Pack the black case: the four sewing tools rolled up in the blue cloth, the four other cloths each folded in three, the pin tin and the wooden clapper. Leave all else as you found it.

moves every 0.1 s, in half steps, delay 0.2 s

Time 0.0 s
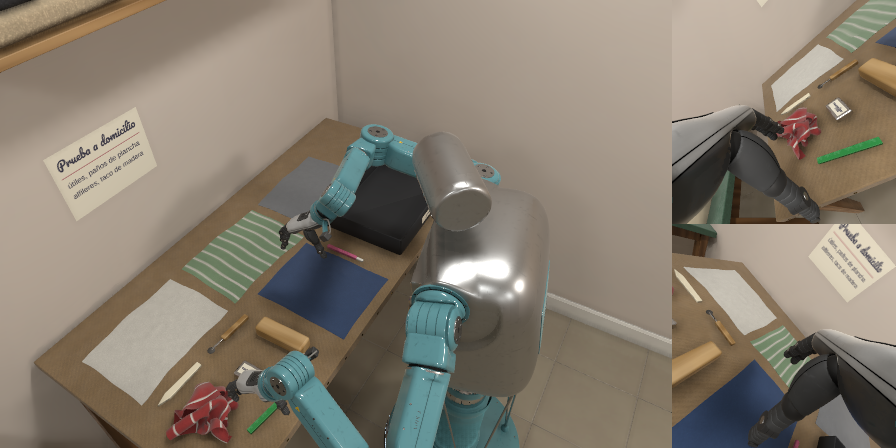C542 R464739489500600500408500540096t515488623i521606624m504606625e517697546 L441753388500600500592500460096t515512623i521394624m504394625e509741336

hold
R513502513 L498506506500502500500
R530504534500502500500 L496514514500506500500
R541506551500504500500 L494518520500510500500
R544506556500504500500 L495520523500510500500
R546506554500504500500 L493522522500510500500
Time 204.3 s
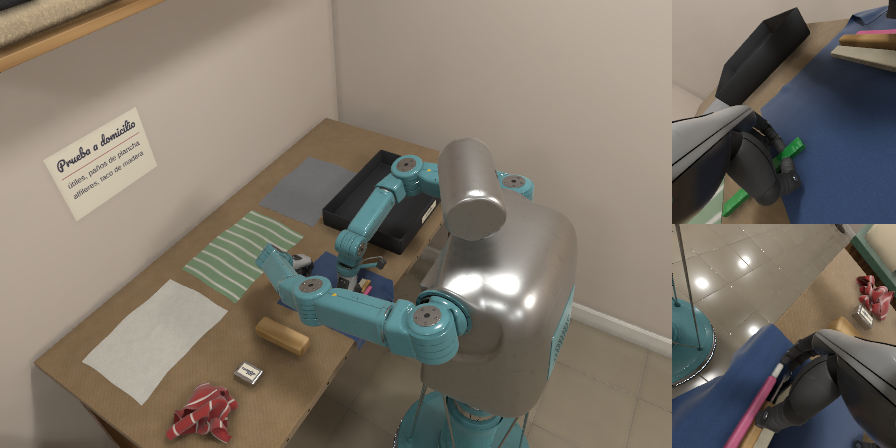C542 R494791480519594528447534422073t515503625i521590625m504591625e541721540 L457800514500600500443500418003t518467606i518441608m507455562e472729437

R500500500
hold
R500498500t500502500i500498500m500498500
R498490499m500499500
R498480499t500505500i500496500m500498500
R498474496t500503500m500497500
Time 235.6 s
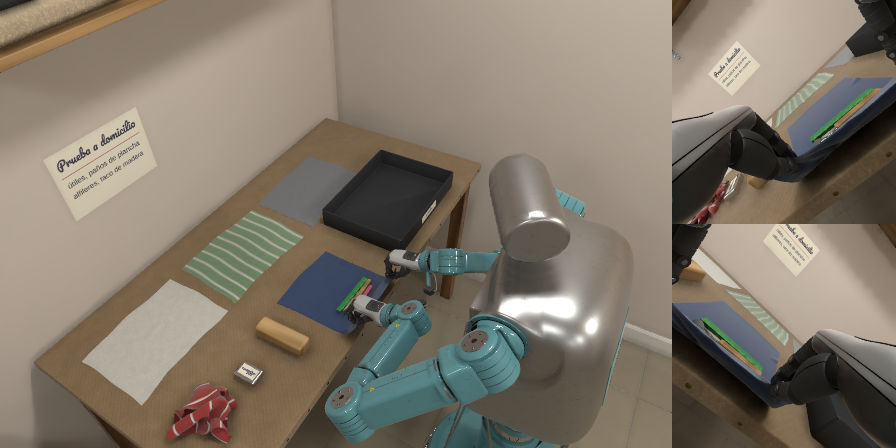C542 R523782501469592522424462553000t514539625i520550625m503548625e618779505 L497782463468592521576538448000t513461625i520451625m504450625e491747378

R470490523482500473500e431474514 L470490521482500473500
R470494521482500473500e434468523 L471494519483500472500
R470498521482500473500e437460530 L470498521481500471500
R470500521481500471500e440456532 L470502521481500471500
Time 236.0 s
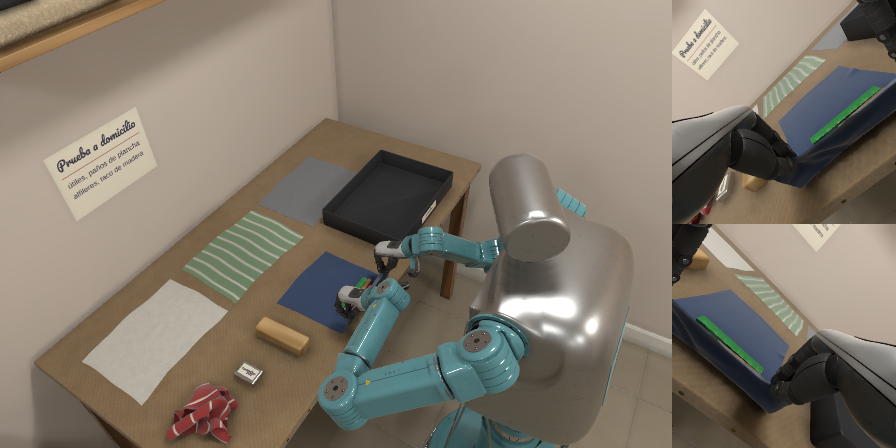C542 R518780505487599509419485556000t514539625i520550625m503548625e603775507 L491780466487599508581516444000t513461625i520451625m504450626e488741381

R471504522479500470500e444452530 L471504519481500471500
R472508520478500471500e448452528 L472508517479500470500
R473508518480500472500e455452525 L473510518480500472500
R476510518482500473500e458452520 L476510518483500475500
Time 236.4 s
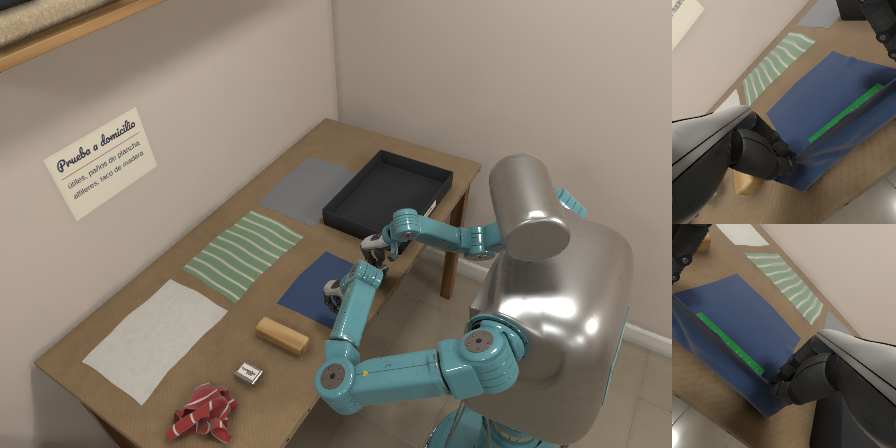C542 R513780509509599495418510557000t514539625i520550625m503548625e590766514 L486780470508599494582490444000t513461625i520451625m504450626e486737387

R477512516484500477500e463454516 L478512514485500476500
R478514514486500481500e468458515 L478514514486500478500
R481518514488500482500e470460513 L480518513486500481500
R482520512488500482500e470460509 L482520512488500482500
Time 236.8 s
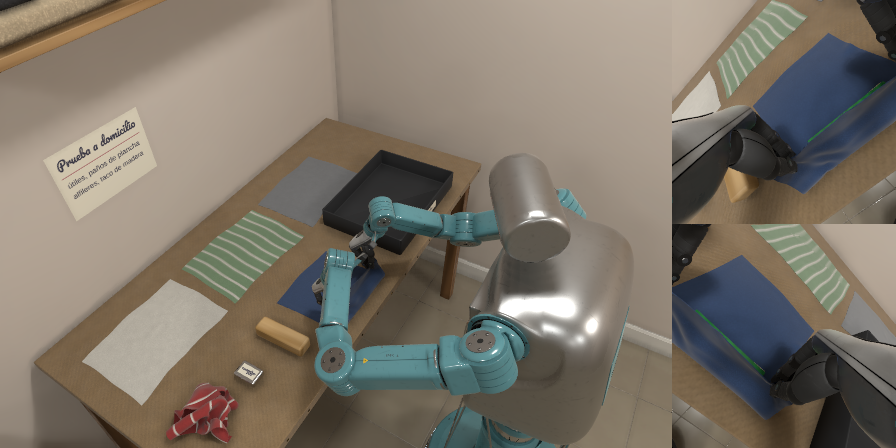C542 R508782512528594481423534553000t514539625i520550625m503548625e581756518 L481782473528594481577466447000t513461625i520451625m504450626e487735396

R483518511488500482500e471460505 L483518511489500483500
R487516508488500485500e473462501 L487518508490500486500
R490518508490500486500e473466497 L489518505490500486500
R491518506490500486500e472468488 L491518506490500486500
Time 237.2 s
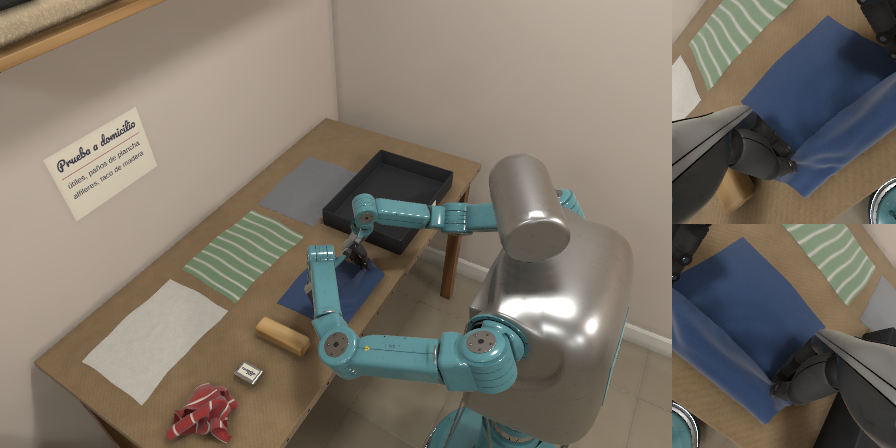C542 R505786514541587472428549549000t514539625i520550625m503547625e574747520 L478786476541587472572451450000t513461625i520451625m504450626e489733405

R491516506490502486500e468472479 L491518506490500486500
R494516506490500486500e468472476 L492516504490500486500
R496514502493500488500 L496512502492500487500
R496510502496500492500 L496510502494500491500
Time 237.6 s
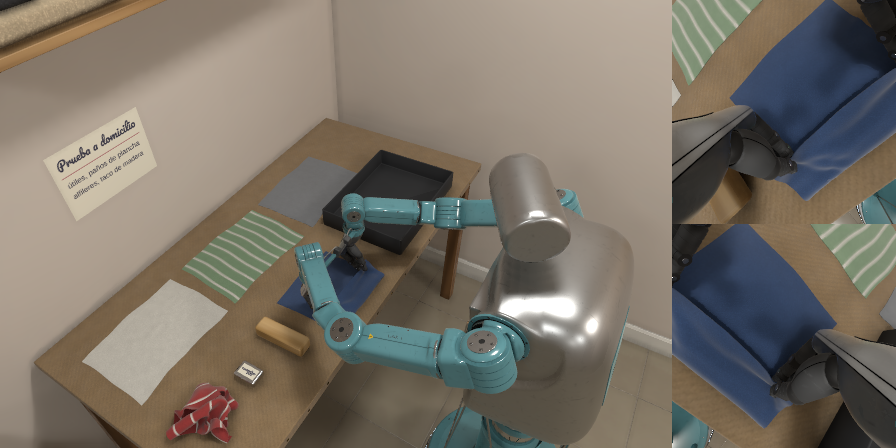C542 R503789516550580465435561545000t514539625i520550625m503547625e568740518 L476790477550580466566440455000t513461625i520451625m504450626e492732413

R497504501498500496500
hold
R500500500 L500500500
hold
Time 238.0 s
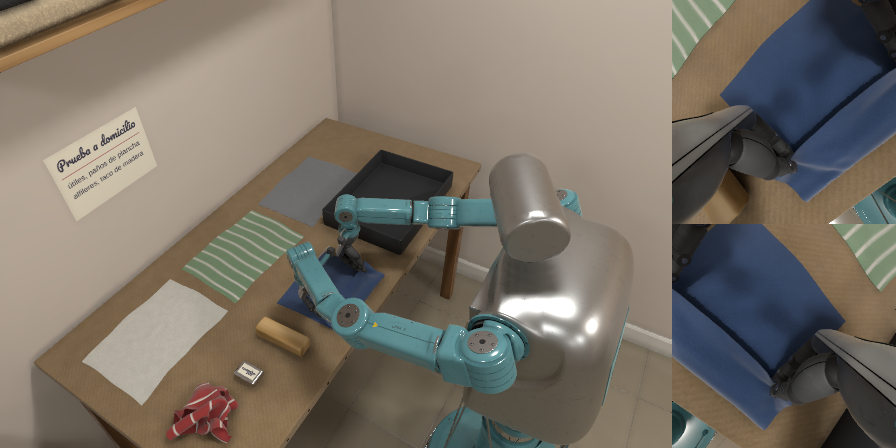C542 R503792516555574462439567542000t514539625i520550625m503547625e563735514 L476792477555574462561433458000t513461625i520451625m504450626e496731420

hold
hold
Rt502515495i500491496m501496498 L501498498t503485495i500509497m501504498
R503498499t502510497i501495498m501500499 Lt503490497i501504499m501501499
R504496498t501500499i501506500m501508500 L503498499t502501499i501491502m500493500
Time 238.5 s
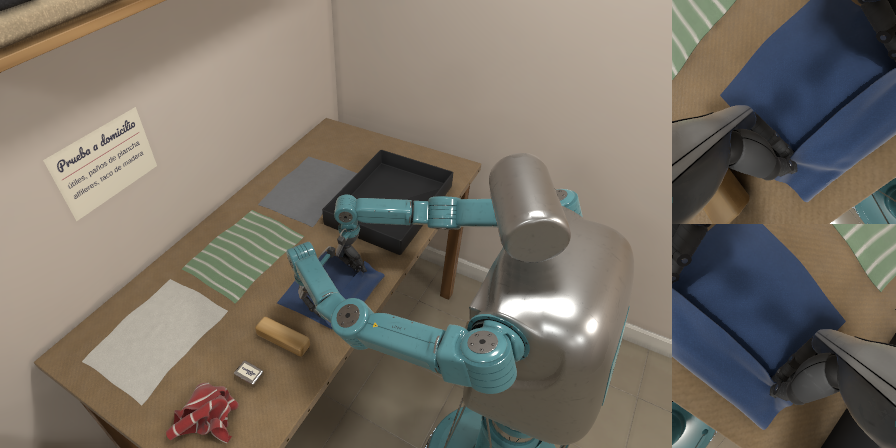C542 R503792516555575462439567543000t514539625i520550625m503548625e563736514 L476792477555575462561433458000t513461625i520451625m504450626e496731420

Rt501501500i500502500m500505500 L503496499t502498500i501495501m500497500
R501496498t500495499i499508499m500509500 L501496498t502504499i500490499m500492499
Rt500497500i500504499m500504500 L501496498t502501500i500493499m500499500
R498498503t500493500i500508500m500507500 L497498501t501506499i500487499m500494500
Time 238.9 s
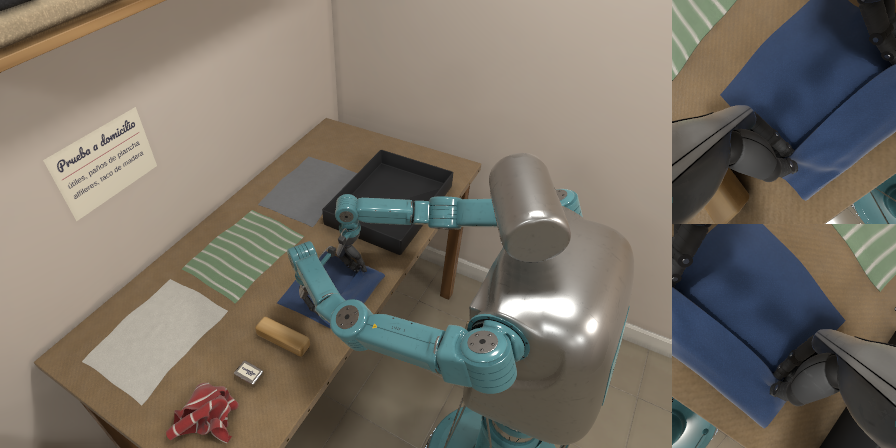C542 R503791516555575462439567543000t515539625i521554626m504554625e564736514 L476791477555575462561433458000t514461625i521448626m504446626e495731419

R493498507502500504500t500497500i500503500m500503500 L492498504502500504500t500502500i500497500m500499500
R484496509504500508500t500493500i500507500m500507500 L486498510504500508500t500507500i500495500m500493500
R480498513506500509500t500497500i500502500m500502500 L481496514506500509500t500504500i500500501m500497500
R477498516508500510500t500493500i500506500m500507500 L477498516508500510500t500508500i500494500m500492500
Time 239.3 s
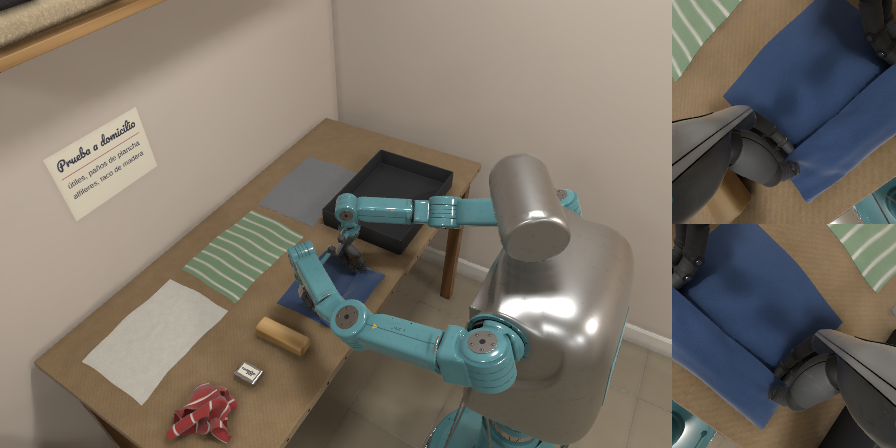C542 R502790516553576463437565543012t515533624i521561625m504561625e564736514 L475790477553576463562435457011t515465624i521438625m504441625e495731419

R475496517508500513500t500497500i500502500m500502500 L475498517508500513500t500502500i500499500m500498500
R476496515508500513500t501495500i500505500m500505500 L475498517508500513500t500506500i500495500m500494500
R478498514508500513500t501498500i500502500m500502500 L477496516508500513500t500502500i500498500m500498500
R480498513510500514500t500494500i500506500m500506500 L481498514510500514500t500506500i500494500m500494500
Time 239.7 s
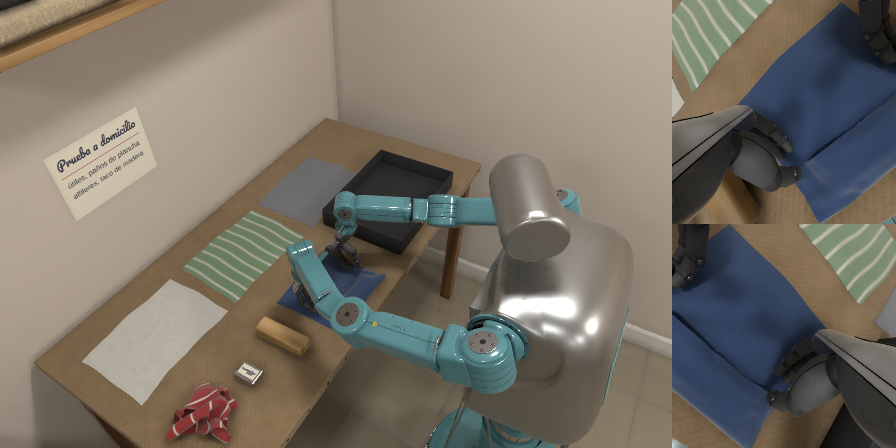C542 R497790520547582467433558547024t515528624i521566625m504566625e563734514 L470790481547582467567442454022t515472624i521435625m504435625e496729420

R481498514510500514500t500497500i500502500m500502500 L482498512510500514500t500502500i500498500m500499500
R482498512511500517500t500494500i500506500m500506500 L482498512511500517500t500507500i500494500m500494500
R482498512512500518500t500497500i500502500m500502500 L484498513512500518500t500502500i500498500m500498500
R482498512512500518500t500494500i500506500m500506500 L484498513512500518500t500507500i500493500m500493500
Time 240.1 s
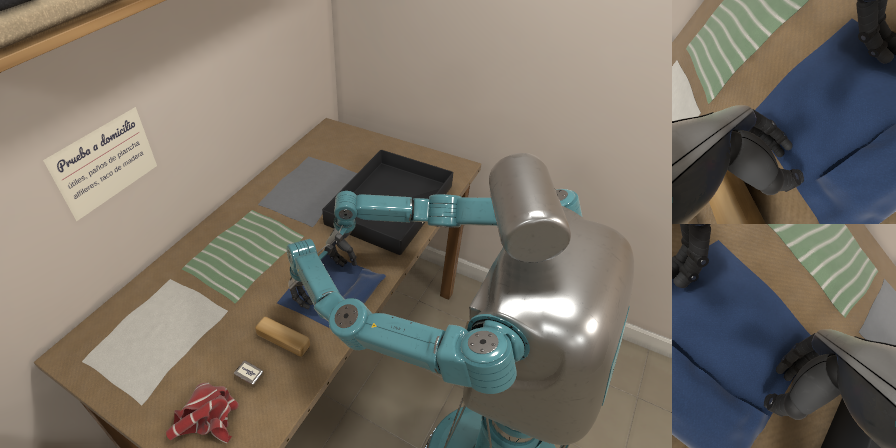C542 R492790523539588473428547550033t515523624i521571625m504571625e563735515 L466790484539588473572453450031t515476624i521430626m504430625e495729419

R483498511512500518500t500497500i500502500m500502500 L482496512514500519500t500502500i500498500m500498500
R483498511513500520500t500493500i500506500m500506500 L484496513514500519500t500507500i500494500m500494500
R484496513514500522500t500498500i500502500m500502500 L486498514513500520500t500502500i500499500m500499500
R485498512513500520500t500493500i500507500m500507500 L486498514513500520500t500507500i500494500m500494500
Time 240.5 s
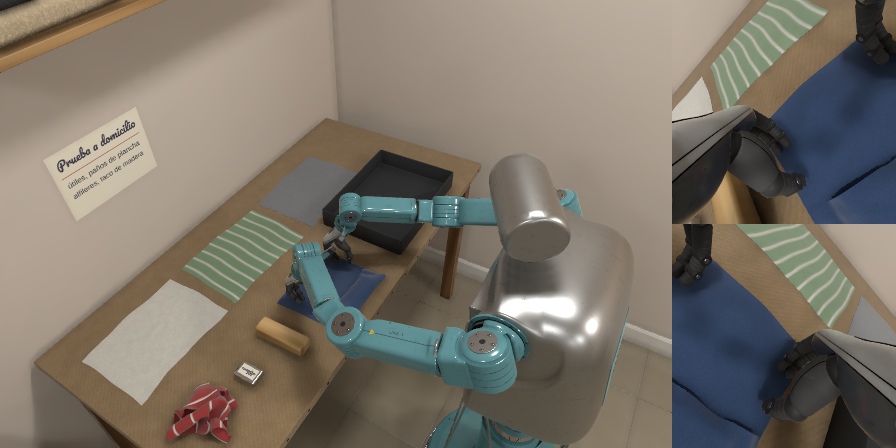C542 R488789526527595482422532554043t515518624i521576625m504576625e567738518 L462789487526595482578468446042t515482624i521424626m504424625e493731415

R486498510513500520500t500498500i500502500m500502500 L485498512514500519500t500502500i500498500m500498500
R486498510512500518500t500493500i500507500m500506500 L486498510514500519500t500506500i500493500m500493500e492504480
R486498510512500518500t500498500i500502500m500502500 L489498509512500518500t500502500i500498500m500498500
R489500509512500515500t500493500i500506500m500507500 L489498509511500517500t500506500i500494500m500494500
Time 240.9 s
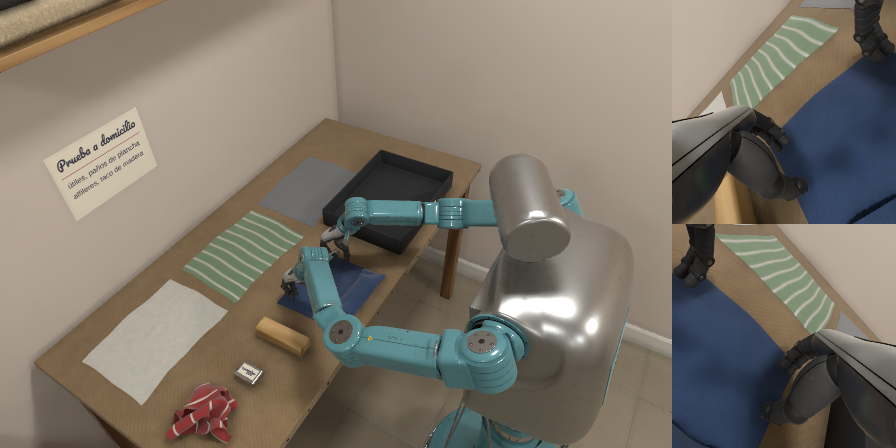C542 R485789529512599492419515556054t515512624i521581625m504581625e571743520 L458789491512599491581485444052t515487624i521420626m504420625e491733411

R491500506508500513500t500498500i500501500m500502500 L492500509508500513500t500502500i500498500m500498500
R491498506507500512500t500494500i500506500m500506500 L493500507508500510500t500507500i500493500m500493500
R494500506506500509500t501495500i500506500m500505500 L494500506506500509500t501507500i500494500m500494500
Ri500505500 Lm500495500
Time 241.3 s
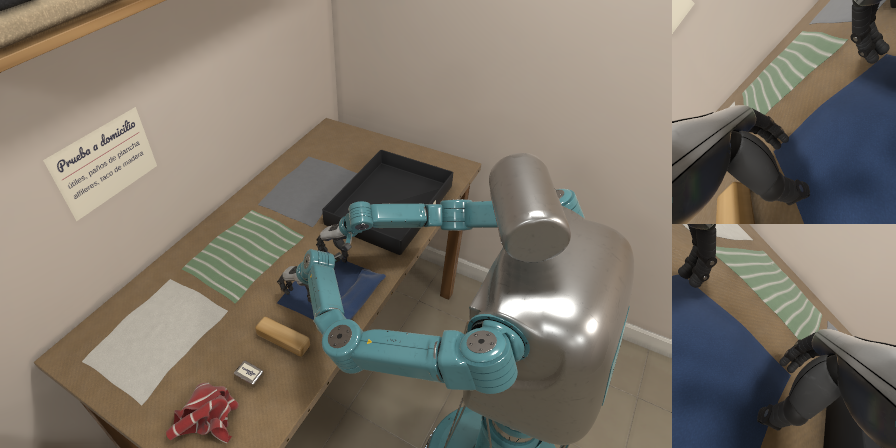C542 R482789531502600499418502557064t515507624i521586625m504587625e574745521 L456789493502600499582498443062t515492624i521414626m504414625e490734408

Lt500503500
Rt500499500 Lt500501500
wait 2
R501506498 L500506500
R501512498 L500512500
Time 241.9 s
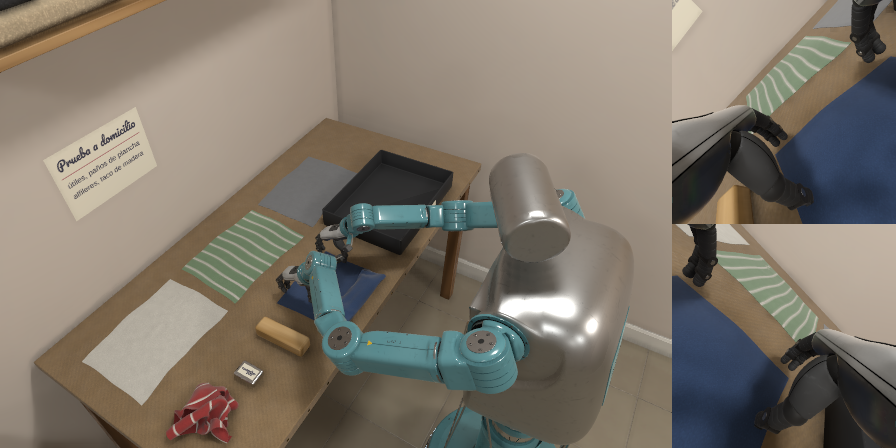C542 R481789531499600501418498557075t515502624i521592625m504592625e575746522 L455789493499600501582502443075t515498624i521409626m504409625e490735407

R502518497 L500518500
R504520498 L500520500
R504522498 L501520498
R504520498 L501520498
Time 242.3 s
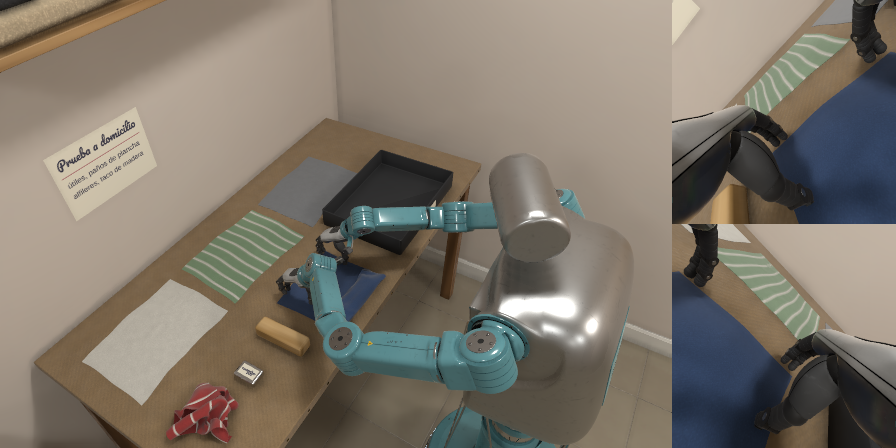C542 R481791531499600501418498557075t515502624i521592625m504592625e575747521 L455791493499600501582502443075t515498624i521409626m504409625e491736407

R502516497 L500518500
R503512499 L500514500502500501500
R502508501
hold
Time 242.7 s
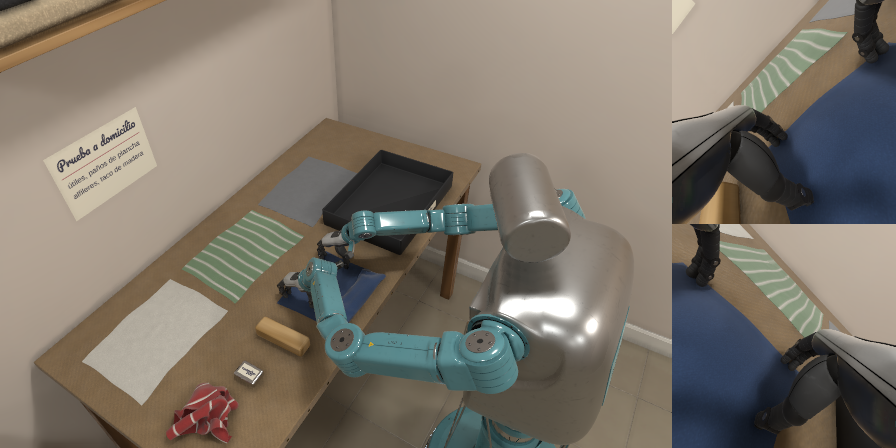C542 R482795530499600501418498557075t515502624i521592625m504592625e576749520 L455795493499600501582502443075t515498624i521409626m504409625e492738408

hold
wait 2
R500502500502500501500
hold
hold
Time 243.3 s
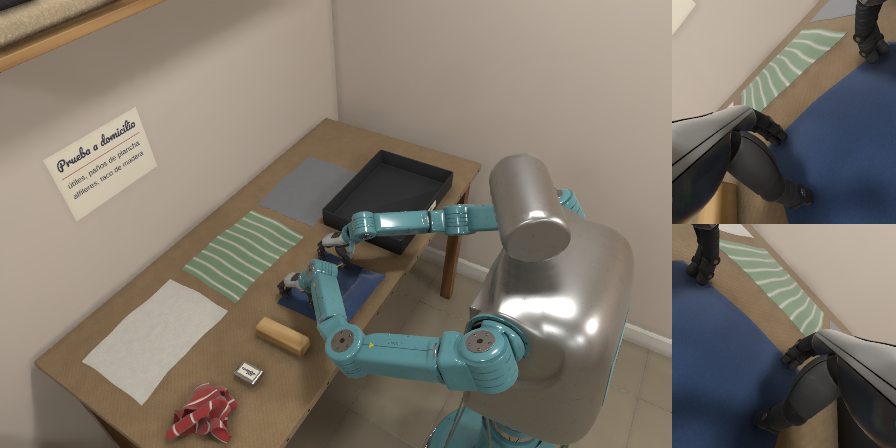C542 R482796531499600501418498557075t515502624i521592625m504592625e576749520 L455796493498600501582502443074t515498624i521409626m504409625e492738407

Rt500502500i500498500m500498500 L503502499t500498500i500501500m500502500
R503502499t500505500i500496500 L504502498t500497500m500501500
R504502498t500511501i500493501m500496500 L504502498t500493500i500503500m500503500
R504502498t500515500i500490500m500495499e506500509 L504502498t500496500m500504500
R504504498t500514500m500495500e504500508 L504502498i500503500m500504500
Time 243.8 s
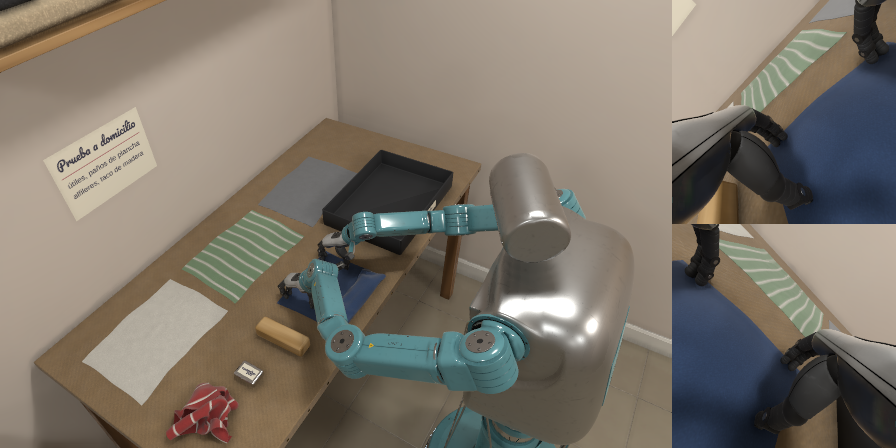C542 R482796530499600502418498557073t515503624i521590625m504590625e577749520 L455796493498600501582502443072t515497624i521409626m504410625e492738407

R504504498t500498499i500501499m500498500 L502502497t500496500i500503500m500505500
R504504498t500499500i500499500 L504502498i500503500
R504504498t500501500i500500501m500497500 L504502498t500496500i500503500m500504500
R505504496i500498500m500499500 L504502498t500496500i500504500m500503500
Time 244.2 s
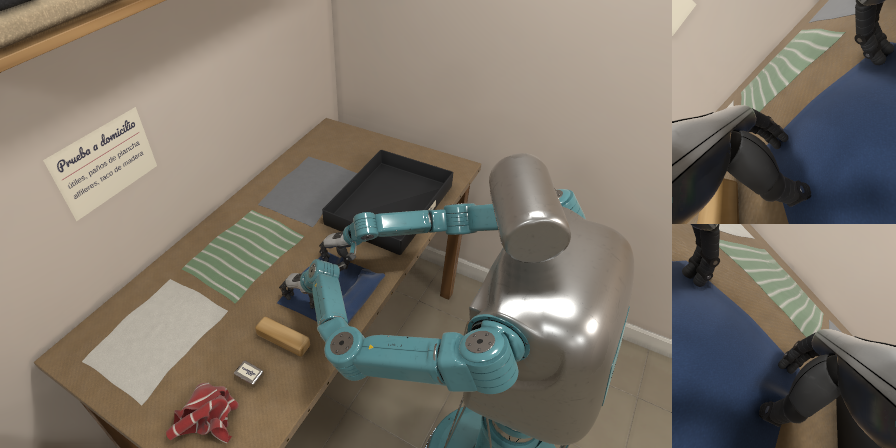C542 R483795530499600502418498557056t515512625i521581625m504585625e577749522 L456796492498600501582502443064t515492624i521413626m504414625e492739406

R505504496t500506500i500495500m500498500 L504502498t500495500m500504500
R504504498t500501500i500498500m500496500 L504502498i500504500
R504504498t500503500i500498500m500498500 L502502497t500498500i500501500m500501500
R504504498t500501500i500499500m500498500 L502502497t501494499i500504499m500502499
